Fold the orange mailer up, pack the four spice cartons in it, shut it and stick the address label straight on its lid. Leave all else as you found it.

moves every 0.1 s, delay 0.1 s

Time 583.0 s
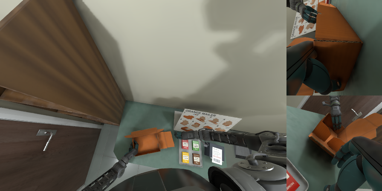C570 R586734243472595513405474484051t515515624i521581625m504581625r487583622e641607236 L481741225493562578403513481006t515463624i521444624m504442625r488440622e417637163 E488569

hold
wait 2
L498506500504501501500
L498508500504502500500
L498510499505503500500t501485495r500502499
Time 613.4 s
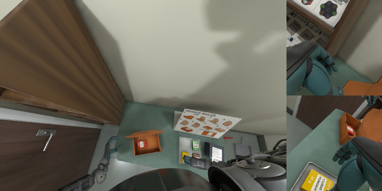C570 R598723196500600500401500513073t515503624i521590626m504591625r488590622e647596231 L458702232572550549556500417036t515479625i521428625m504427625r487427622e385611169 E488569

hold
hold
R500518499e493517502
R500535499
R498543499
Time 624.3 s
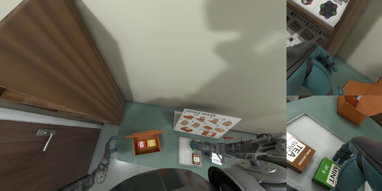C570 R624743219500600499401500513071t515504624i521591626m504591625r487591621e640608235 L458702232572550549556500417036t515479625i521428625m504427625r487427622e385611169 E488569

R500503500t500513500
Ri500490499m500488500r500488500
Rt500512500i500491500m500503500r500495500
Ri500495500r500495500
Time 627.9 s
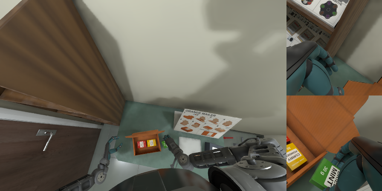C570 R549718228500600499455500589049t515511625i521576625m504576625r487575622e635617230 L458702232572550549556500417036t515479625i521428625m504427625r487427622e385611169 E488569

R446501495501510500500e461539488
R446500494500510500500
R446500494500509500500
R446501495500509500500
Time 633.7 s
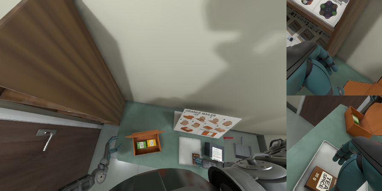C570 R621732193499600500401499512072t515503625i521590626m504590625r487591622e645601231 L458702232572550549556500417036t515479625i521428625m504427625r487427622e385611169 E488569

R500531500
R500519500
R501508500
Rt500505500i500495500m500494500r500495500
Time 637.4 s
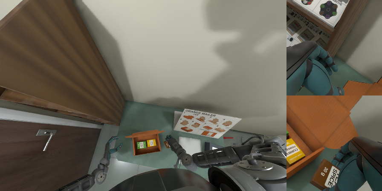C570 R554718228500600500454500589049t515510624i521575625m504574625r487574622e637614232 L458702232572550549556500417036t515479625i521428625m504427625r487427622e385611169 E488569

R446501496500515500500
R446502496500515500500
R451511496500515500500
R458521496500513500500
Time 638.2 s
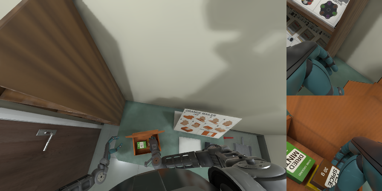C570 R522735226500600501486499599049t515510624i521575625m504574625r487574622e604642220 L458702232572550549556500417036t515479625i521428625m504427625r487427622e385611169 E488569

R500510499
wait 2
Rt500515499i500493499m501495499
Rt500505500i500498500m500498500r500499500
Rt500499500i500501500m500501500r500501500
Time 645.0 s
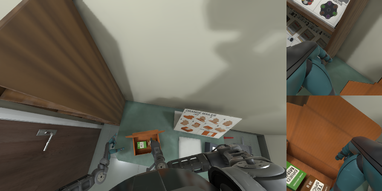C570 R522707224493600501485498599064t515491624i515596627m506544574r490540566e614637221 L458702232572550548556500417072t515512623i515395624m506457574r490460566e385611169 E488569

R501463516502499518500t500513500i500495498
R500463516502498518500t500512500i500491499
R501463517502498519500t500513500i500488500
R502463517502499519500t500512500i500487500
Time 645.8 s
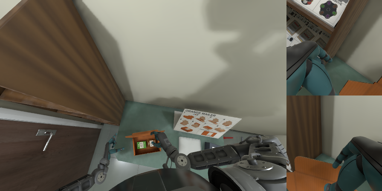C570 R519676240445583502485487598022t515520624i515573625m506544574r490540566e635617232 L458702232572550549556500417072t515512623i515395624m506457574r490460566e385611169 E488569

R469501531t500502499i500496499
R477503521t500502500i500499500
Rt500506499i500495499m500500499
Rt500499500i500501500m500500501
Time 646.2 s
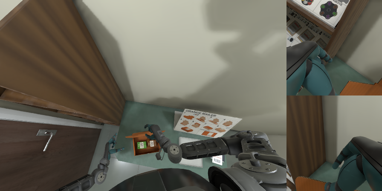C570 R509675250441581503485486598020t515522624i515571625m506544574r490540566e629622237 L458702232572550549556500417072t515512623i515395624m506457574r490460566e385611169 E488569

Rt500499500m500500501
hold
hold
hold
Lt500484502i499510502
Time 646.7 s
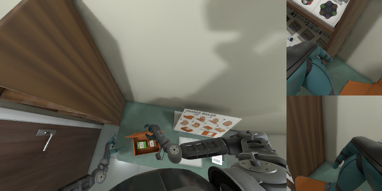C570 R509675250442581503485486598020t515523624i516571625m506544575r490540566e629622237 L458702232572550549556500417072t515512623i515395624m506457574r490460566e385611169 E488569

Lt500483502i499511502
Lt500486501i500514501
Lt500490500i500510500
Lt500490499i500509499
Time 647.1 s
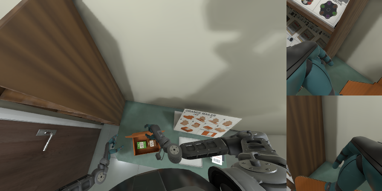C570 R509675250442581503485486598020t515523624i516571625m506544575r490540566e629622237 L458702232572550549556500417049t515496625i515408626m506457574r490460566e385611169 E488569

Lt500488499i500509499
Lt500489500i500511500
Lt500501500i500501500
Lt501496500i501506500m500500499r500500499
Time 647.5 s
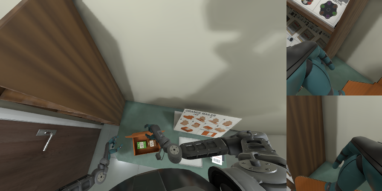C570 R509675250442581503485486598020t515523624i516571625m506544575r490540566e629622237 L458702232572550549556500417029t515483624i515421625m506457574r490460566e385611169 E488569

Lt500498500i500505500m500499500r500500501
Lr500500501
Lt500498500i500503500m500500501
Lt501491499i501509499m500500498r500500498
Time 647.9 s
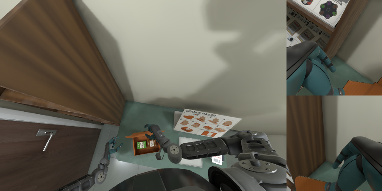C570 R509675250442581503485486598020t515523624i516571625m506544575r490540566e629622237 L458702232572550549556500417025t515481624i515426625m506456574r490460566e385611169 E488569

Lt500498500i500503500m500501500r500500499
Li500499500m500500501
Lr500500501
hold
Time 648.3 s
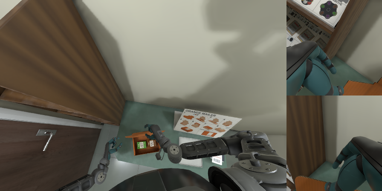C570 R509675250442581503485486598020t515523624i516571625m506544575r490540566e629622237 L458702232572550549556500417019t515477624i515430625m506457574r490460565e385611169 E488569

hold
R500509498500499500500
R500519496
R500523495500499500500
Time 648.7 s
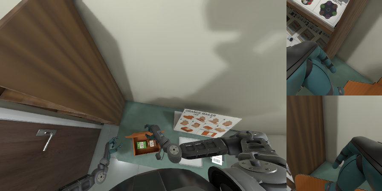C570 R509678249442581503485486598020t515523624i516571625m506544575r490540566e629622237 L458702232572550549556500417021t515478624i516428625m506456575r490460566e385611169 E488569

R500521496
R501513498
R500505499
hold
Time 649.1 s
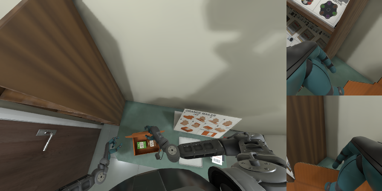C570 R509685248441581502484486598020t515523624i516571625m506544575r490540566e628624236 L458702232572550549556500417021t515478624i516428625m506456575r490460566e385611169 E488569

Rt500504500i499497500
hold
Rt500504500
Rt500503500i500497500
Rt500503500i500497500
Rt500503500i500497500
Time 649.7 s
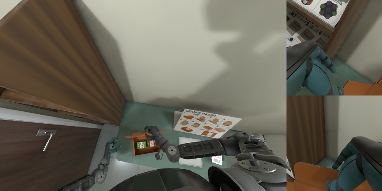C570 R509685248442581502484486598014t515527624i515568625m506543575r490540565e627624236 L458702232572550549556500417021t515478624i516428625m506456575r490460566e385611169 E488569

Rt500503500i500497500
Rt500503500i500497500
Rt500503500i500496500
Rt499498500
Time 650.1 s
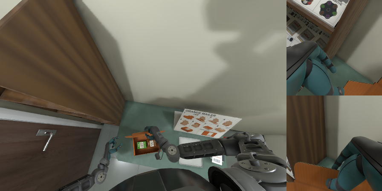C570 R509685248442581502484486598008t515531624i515565625m506543575r490540565e627624236 L458702232572550549556500417021t515478624i516428625m506456575r490460566e385611169 E488569

Rt500497500i501496500
Ri501496500
Ri500496500
Ri500496500
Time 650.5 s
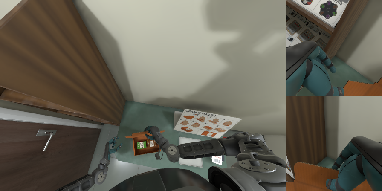C570 R509685248442581502484486598007t515529624i516560625m506544575r490540565e627624236 L458702232572550549556500417021t515478624i516428625m506456575r490460566e385611169 E488569

Ri500496500
Rt500503500i500498499m500500499
Rt500508498i501494497m500500497r500501499
Rt501512497i502489496r500500497
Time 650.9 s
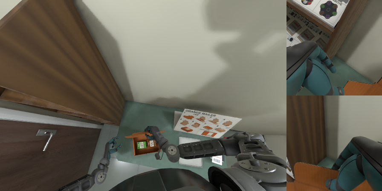C570 R509685248442581502484486598006t515529624i516558626m506544574r490540565e627624236 L458702232572550549556500417021t515478624i516428625m506456575r490460566e385611169 E488569

Rt501511497i502489496m500500497r500500497
Rt501508498i502492497m500500497r500500497
Rt500503499i500497499m500500497r500500497
Rt500503499i500496499m500500497
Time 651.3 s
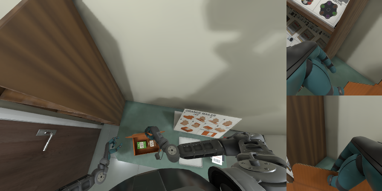C570 R509685248442581502484486598000t516537622i517552623m506544570r490540561e627624235 L458702232572550549556500417021t515478624i516428625m506456575r490460566e385611169 E488569

Rt499500500i499499500m500500497r500501497
Ri500499500m500500497
Rm500500497r500501499
R501500499501500500500i500498499r500501500
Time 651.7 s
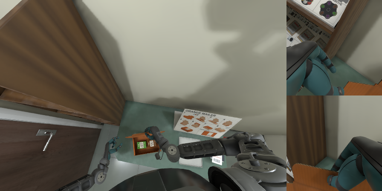C570 R509685248442581502484486598000t516537623i517553624m506544566r490541558e627624236 L458702232572550549556500417021t515478624i516428625m506456575r490460566e385611169 E488569

R501501495507500501500t500502500
R502501489514500502500
R502502484517500503500i501497500
R502503484518500503500t500503499i501495499m500501499r500500499
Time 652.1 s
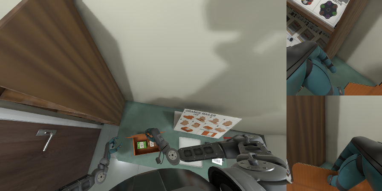C570 R510685245440579513484473595000t516537623i517553624m506544565r490542558e627625233 L458702232572550548556500417021t515478624i516428625m506456575r490460566e385611169 E488569

R502504484519500503500t499504499i501493498r500501499
R503506482518500503500t499506498i501492496m500501499r500501499
R503510481518500503500t499507498i501491496m500500499r500500499e487512491
R503514481518500503500t500508497i502490495r500500499
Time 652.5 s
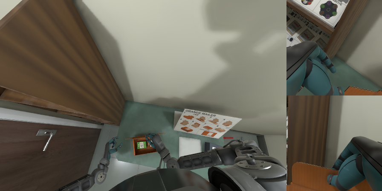C570 R510685239437570533486448584000t516538623i517552624m507545564r490544557e625629227 L458702232572550548556500417021t515478624i516428625m506456575r490460566e385611169 E488569

R503518483517500503500i502490496
R503522484517500503500t500508497i502489496
R503525487517499504500
R502524489517499504500
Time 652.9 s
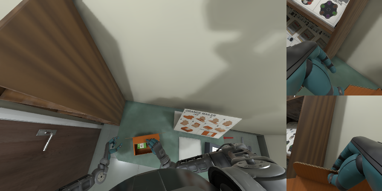C570 R512690233435556550488427567000t516540622i517553624m507545563r490543555e618634223 L458702232572550549556500417021t515478624i516428625m506456575r490460566e385611169 E488569

R502524491518500503500t500507498
R501522493516500503500t500506498i501492497
R501515495505500501500t501503499i500498499
R501507497493500499500t502500499i500502500
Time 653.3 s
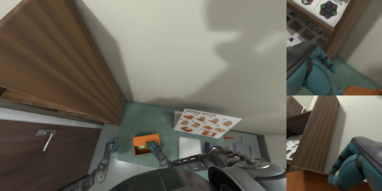C570 R512698229432540561493413548000t514538623i517552624m507545563r490543556e607641219 L458702232572550549556500417021t515478624i516428625m506456575r490460566e385611169 E488569

R501503498488500497500t502498499i500503500e510495503
R501502498487500497500t502496500i500503500
R501501498487500498500t500482502i499517500m500500502r500498504
R501501497486500498500i498519499m500499507r500497506
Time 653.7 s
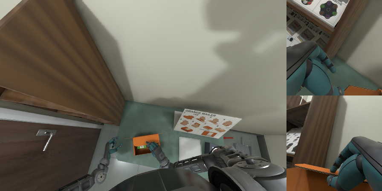C570 R512699228433551554490422561003t516534623i517561625m507545563r490543556e610640219 L458702232572550549556500417021t515478624i516428625m506456575r490460566e385611169 E488569

R501502498487500498500t499489501i498517498m500500506r500497507
R501502498487500498500i498509498m500500506r500500503
R500501498487500498500i500500501m500500505r500500503
R500501498487500498500i501495501r500500503
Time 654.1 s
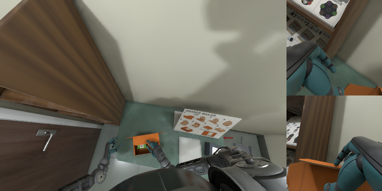C570 R513700226435562543488435575027t515520624i514581624m507544571r490541563e615637219 L458702232572550549556500417021t515478624i516428625m506456575r490460566e385611169 E488569

R500504499488500498500i501494501r500500504
R500509500488499498500i501493500r500500503
R499513503491499499500i500492500r500500501e500500507
R498513506493500499500i500491500r500500499
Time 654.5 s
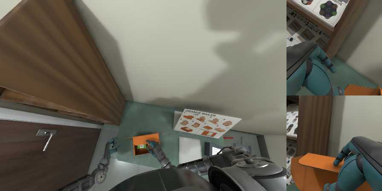C570 R513702225436571531486450585027t515520624i516579625m507544574r490540567e618635219 L458702232572550549556500417021t515478624i516428625m506456575r490460566e385611169 E488569

R498498502491500498500
R500481498487500497500i500494500
R501474499484500497500
R500476503483500498500i499499500
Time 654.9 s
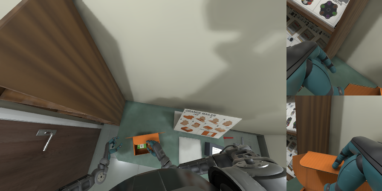C570 R513699225439576520485463592023t515520624i516571625m507544574r490540566e621632221 L458702232572550549556500417021t515478624i516428625m506456575r490460566e385611169 E488569

R499478506483500498500
R499479508483500497500i499501500
R499480508483500497500i500502500
R498481508485500498500i500503500
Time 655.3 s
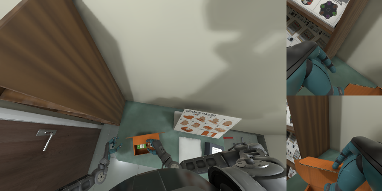C570 R513690227442582500484488598022t515520624i515571625m507544574r490540566e628626224 L458702232572550549556500417021t515478624i516428625m506456575r490460566e385611169 E488569

R499488505491500499500
Ri500502500
R500500499499500500500
hold
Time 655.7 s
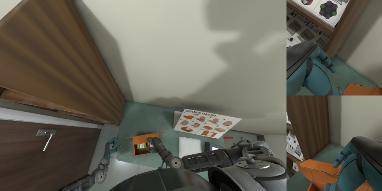C570 R513685228443582491484500599024t515520624i515574625m507544574r490540566e630624227 L458702232572550549556500417021t515478624i516428625m506456575r490460566e385611169 E488569

hold
R522501504501502502500
R544502508501504505500e529463507
R556502510500505506500e532454509
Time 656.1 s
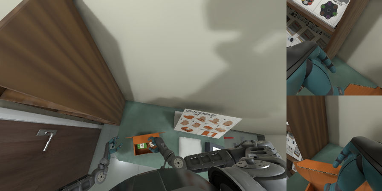C570 R518686229442581492486499599024t515520624i515574625m507544574r490540566e632621227 L457701232572550548556500417021t515478624i516428625m506456575r490460566e385611169 E488569

R554502510500506506500
R550505511501507506500
R547509512501507508500
R537514514501509510500
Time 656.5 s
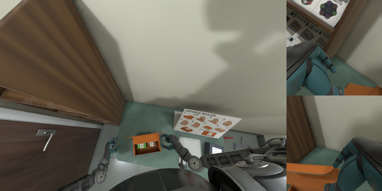C570 R541687235434575498495498600024t515520624i515574625m507544574r490540566e644603230 L458702232572550548556500417021t515478624i516428625m506456575r490460566e385611169 E488569

R527519514501512512500
R519523515501514514500
R517524516500514514500
R517525517500513514500
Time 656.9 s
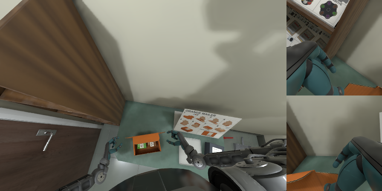C570 R551695241422562511512498599024t515520624i515574625m507544574r490540566e644602230 L458702232572550549556500417021t515478624i516428625m506456575r490460566e385611169 E488569

R516524516501512513500
R510515510501508508500
R504505504
hold
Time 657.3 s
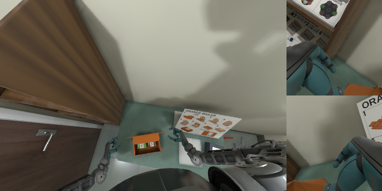C570 R556702247416549523526500597024t515520624i515574625m507544574r490540566e641610228 L458702232572550549556500417021t515478624i516428625m506456575r490460566e385611169 E488569

hold
R494504495500501500500i500499500 L508504502
R489508492500502500500t500507499i501493499r500500499 L517508504500501500500
R487510494t500501500i500499500r500499500 L521510505
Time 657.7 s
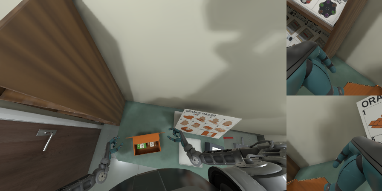C570 R555704246416549524527500596024t515520624i515574625m507544574r490540566e640611227 L460703233572550548556500417021t515478624i516428625m506456575r490460566e386612169 E488569

R486510500t501509499i501492499m500500499r500500499 L519511507
R485509504t500498501i500502501m500500501r500500501e490513502 L518511509
R485508504i499502500 L516510510
R491505503 L510507506
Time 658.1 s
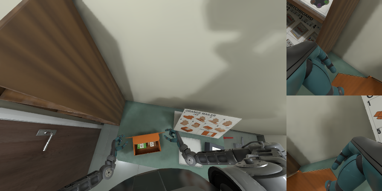C570 R549708246417550524528500596017t516524624i516570625m507544574r490540566e636617226 L468707236572550548555500417021t515478624i516428625m506456575r490460566e391620170 E488569

L504503502
hold
R500500500t500506499i500496500 Lt500494500i500504500
hold
Rt500506500i500496500 Lt500495500i500504500
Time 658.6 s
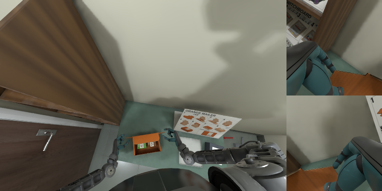C570 R547709247417550524528500596019t515523625i515571625m507544575r490540566e635618226 L470709237572550548555500417020t515477624i516429625m506456575r490460566e393622170 E488569

Ri500496500 Lt500496500i500504500
R500500500500501500500t500503500i500496500 Lt500496500i500504500
Rt499504500i500496500 Lt500496500i500505500
Ri500496500 Lt500496500i500505500
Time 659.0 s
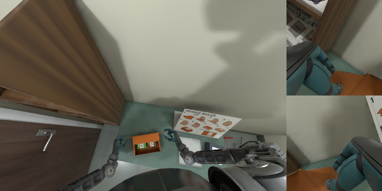C570 R547709247417550525528500596011t515529624i515566625m507544575r490540566e635619226 L470709237572550548555500417010t515470624i516434625m506456575r490460566e393622170 E488569

Rt500504500i501496500 Lt500496500i500505500
Rt500504500i500495500 Lt500496500i500505500
Rt500504500i500496500 Lt499496500i500505500
Rt500504500i500495500 Lt499496500i500505500
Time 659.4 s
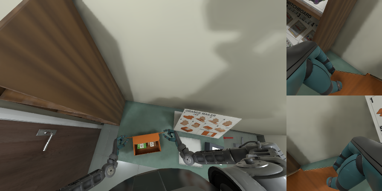C570 R547709247417550525529500596004t515534624i516561625m507544575r490540566e634619226 L470709237572550548555500417002t516465624i516440626m506456575r490460566e393622170 E488569

Rt500504500i501495500 Lt500495500i501506500
Rt500504500i500500499 Lt500495500i501506500
Rt500504500i500501500 Lt500499499i500503499
Rt500504500 Lt501487495i502513494m500500498r500500498
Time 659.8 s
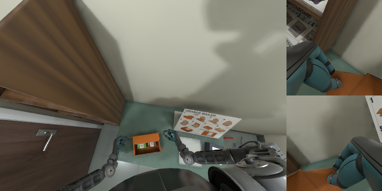C570 R547709247417550525529500596000t515539624i516557626m507544575r490540566e634619226 L470709237572550548555500417000t515462625i516445626m506456575r490460566e393622170 E488569

Rt501505498i501493498m500500499r500500499 Lt503476489i505523489m500500497r500500497
Rt502517493i504480493m500500497r500500497 Lt504469485i506528485m500500497r500500497
Rt503527486i505471486 Lm500500497r500500497
Rt503529485i504471485m500500497r500500497 Lm500500497r500500497
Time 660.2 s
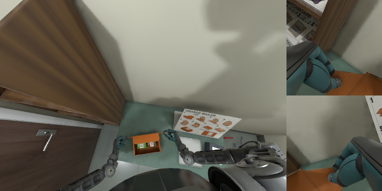C570 R547709247417550525529500596000t516542624i517556625m507544573r490540565e634619226 L470709237572550548555500417000t515460624i517448625m506456572r490460563e393622170 E488569

Rt503528486i503472485m500500497r500500497 Lm500500497r500500497
Rt504527486m500500497r500500497 Lm500500497r500500497
Rm500500497r500500497
Rm500500497r500501497 Lm500500497r500499497
